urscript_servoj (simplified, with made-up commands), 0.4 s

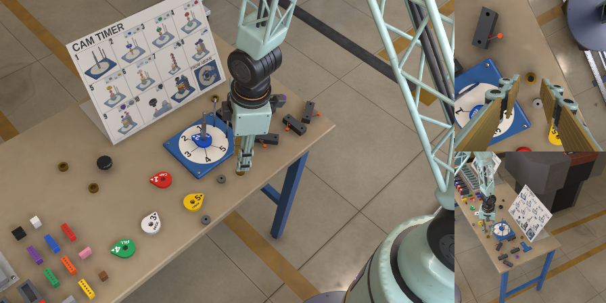R joints -4 37 137 -1 5 -49, 549 32 872, 1 0 -100, -81 59 -1, 40. Torso joints 155. Camera 85 585 1860, 41 -43 -80, -68 -73 5
servoj([-0.0632, 0.6475, 2.3991, -0.0139, 0.0875, -0.8636])
rq_move(198)
set_torso([0.155])

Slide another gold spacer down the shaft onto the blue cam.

servoj([-0.0634, 0.6696, 2.3989, -0.0235, 0.0701, -0.8543])
